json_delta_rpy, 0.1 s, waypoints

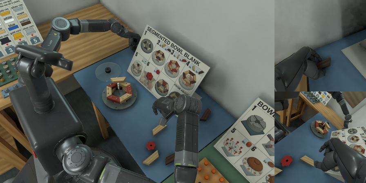R 422 -201 127, 0 0 -100, -3 100 0, 22, tips 15 22 124, 15 73 125, 6 44 74, -10 40 66, -21 39 59. L 681 327 19, 1 -34 -94, -100 -4 0, 20, tips 15 -22 124, 15 -72 125, 6 -43 74, -10 -40 66, -21 -39 60. Base. Camera 59 -530 931, 36 50 -79, 80 -59 -1

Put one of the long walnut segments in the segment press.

{"right": {"position": {"x": -0.1, "y": 0.2, "z": 0.0}, "rotation": {"roll": 0.0, "pitch": -0.2, "yaw": 0.0}, "grip": 0.22, "thumb": {"thumb_x": 0.1, "thumb_y": -0.6, "thumb_z": 0.0}, "index": {"index_x": 0.0, "index_y": -0.1, "index_z": 0.0}, "middle": {"middle_x": 0.0, "middle_y": -0.2, "middle_z": -0.6}, "ring": {"ring_x": 0.0, "ring_y": 0.0, "ring_z": -0.4}, "little": {"little_x": 0.1, "little_y": 0.0, "little_z": 0.1}}, "left": {"position": {"x": 0.0, "y": 0.1, "z": 0.5}, "rotation": {"roll": 0.4, "pitch": 0.0, "yaw": 0.1}, "grip": 0.09, "thumb": {"thumb_x": 0.1, "thumb_y": -8.3, "thumb_z": 0.0}, "index": {"index_x": 0.1, "index_y": 9.1, "index_z": 0.1}, "middle": {"middle_x": 0.0, "middle_y": -0.1, "middle_z": 0.2}, "ring": {"ring_x": 0.0, "ring_y": 0.1, "ring_z": -0.4}, "little": {"little_x": 0.1, "little_y": -0.2, "little_z": -0.9}}, "base": {"forward": -0.2, "left": 0.1, "turn_left": 0.0}}
